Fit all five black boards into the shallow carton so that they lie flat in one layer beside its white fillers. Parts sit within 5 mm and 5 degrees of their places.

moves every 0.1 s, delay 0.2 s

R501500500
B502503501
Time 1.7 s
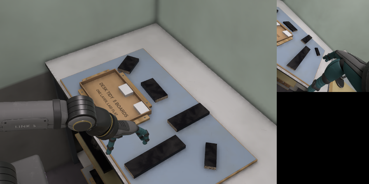C545 R490687388500600500591500541080t513490603i518589604m503590605e392633356

B508512505
B515524509
B523536514
B528545517
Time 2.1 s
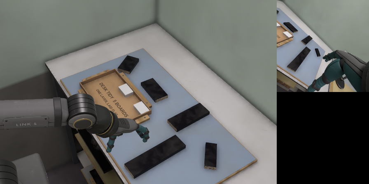C545 R490687392500600500591500542080t513490603i518589604m503590605e392633358

B532552520
B534555521
B534555522
B532551520
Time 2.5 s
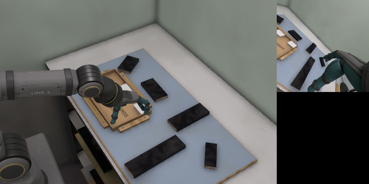C545 R491687419500600500589500546080t513490603i518589604m503590605e395633378

B528545518
B523536514
B516524510
B508512504
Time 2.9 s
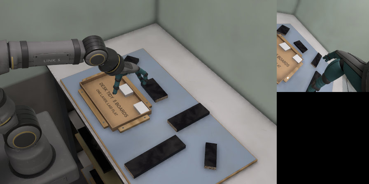C545 R490687448500600500586500551080t513490603i518589604m503590605e396633402

hold
hold
hold
hold
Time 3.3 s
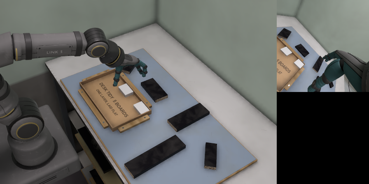C545 R490687454500600500585500552080t513490603i518589604m503590605e397633410

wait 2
R513508494500502500500
R527516488500504500500
R544526480500509500500
R554532476500514500500
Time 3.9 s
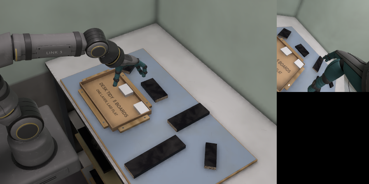C545 R491687454500600500586500552080t513490603i518589604m503590605e397632410

R561537472500519500500
R565540469500521500500
R566541468500522499500
R567542468500522499500
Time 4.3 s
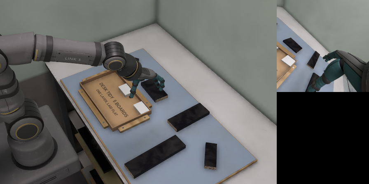C545 R506697447499600500592500540080t513490603i518589604m503590605e410630416

R567541468500522499500
R567542468500522499500
R567541468499522499500
R566542469499522499500
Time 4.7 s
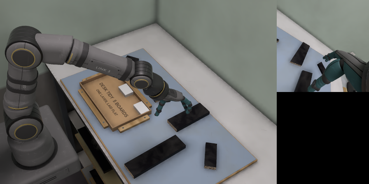C545 R528710437499600500599501516080t513490603i518589604m503590605e431633424

R561542472500520499500
R553542476500517499500
R538541483500511498500
R524537489500506498500
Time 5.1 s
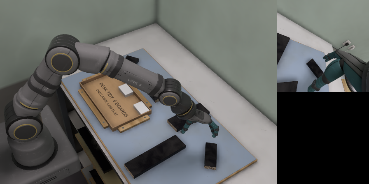C545 R549724426498600500600502492080t513490603i518589604m503590605e452645430

R511526495
R504514498500501499500
hold
R500501500
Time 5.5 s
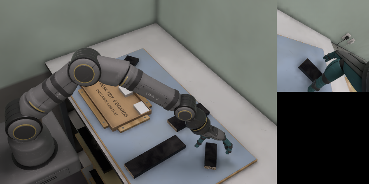C545 R559736421499600500598501482080t513490603i518589604m503590605e463656431

hold
hold
R500506500t500505501i500495501m500494500
R500513500t500511501i500489501m500489500
R500517500t500511501i500488501m500488500
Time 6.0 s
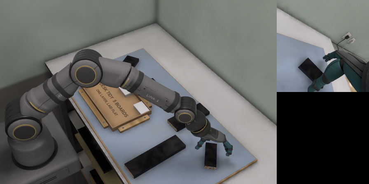C545 R559737421500600500598500482080t513490603i518589604m503590605e463656431

R500516500t500512500i500489500m500488500
R500512500t500503500i500499500m500499500
R500509500t500514500i500492500m500495500
Rt500503500i500497500m500496500
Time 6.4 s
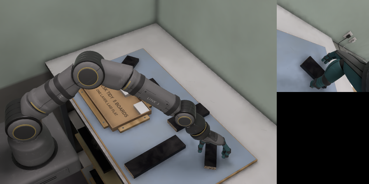C545 R559742421500600500598500482062t513502605i518576606m503577605e464658431

Rt500504500
Rt500504500i500497500
Rt501516498i500490499m500495499
Rt500502500i500499500m500498500
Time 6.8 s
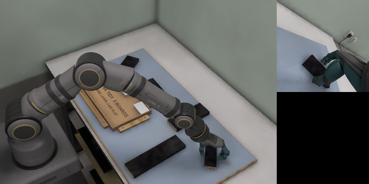C545 R559744421500600500598500482050t513509605i518571606m504572605e465659431

Rt500495500
Rt499490500i500505500m500501500
Rt500494500i500502500m500501500
Rt500505500i500496500m500495500
